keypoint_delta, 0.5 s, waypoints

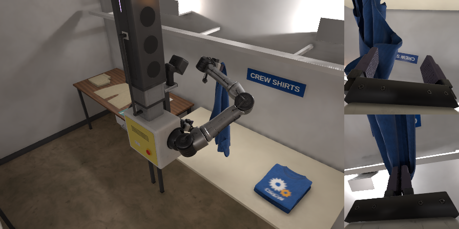R 261 653 1477, 66 43 61, -68 0 73, 5. L 91 1134 1520, 81 46 36, -39 -4 92, 89. Base. Camera 1529, -4 55 83, 100 7 0

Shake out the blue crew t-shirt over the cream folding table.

R500500500497499503503499496 L562516426451460542501458591 B500500500
